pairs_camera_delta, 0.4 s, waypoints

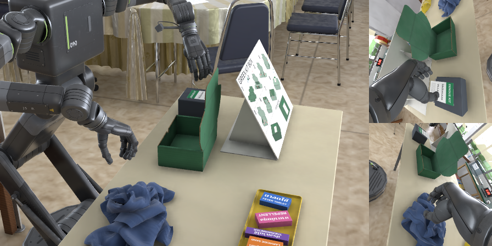R -186 91 1402, 5 91 41, 73 -31 61, 29, tips 14 25 124, 21 68 125, 4 69 125, -13 70 121, -27 72 110. L 37 -181 1879, 12 83 55, -30 -49 82, 52, tips 15 -13 124, 21 -81 125, 4 -80 125, -13 -81 122, -28 -83 109. Base. Camera 869, 0 -89 -46

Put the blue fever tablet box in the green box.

R: position x=-1 y=+0 z=+0 grip=+22 thumb thumb_x=+0 thumb_y=-16 thumb_z=+1 index index_x=+2 index_y=+18 index_z=+2 middle middle_x=+0 middle_y=+12 middle_z=+2 ring ring_x=+1 ring_y=-12 ring_z=-8 little little_x=+1 little_y=-8 little_z=-3 | L: position x=+0 y=+0 z=+0 grip=+1 thumb thumb_x=+0 thumb_y=+0 thumb_z=+0 index index_x=-1 index_y=-1 index_z=+0 ring ring_x=+0 ring_y=+0 ring_z=+0 little little_x=+0 little_y=+0 little_z=+0 | base forward=+0 left=+0 turn_left=+0.0
